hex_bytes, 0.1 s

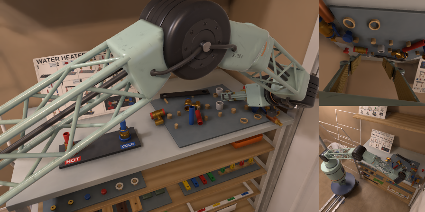R 304 525 857, -26 51 82, -96 -4 -29, 87. Base. Camera 623, -2 55 83, 100 4 0

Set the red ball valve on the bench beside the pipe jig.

82B76C89782C82781A80E800800800
